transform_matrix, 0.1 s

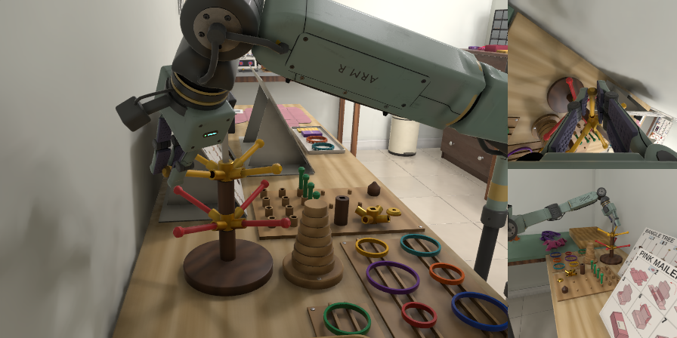R 879 -255 214, -3 -61 -79, 3 -79 61, 14. Base. Camera 1105 224 399, -57 -75 -34, -80 60 0
matrix: 0.999 0.027 -0.034 0.879 0.000 -0.795 -0.607 -0.255 -0.043 0.606 -0.794 0.214; gripper: 0.014
base: 0.000 0.000 0.000

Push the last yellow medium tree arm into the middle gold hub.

matrix: 0.999 0.027 -0.034 0.877 0.001 -0.795 -0.606 -0.256 -0.043 0.605 -0.795 0.214; gripper: 0.000
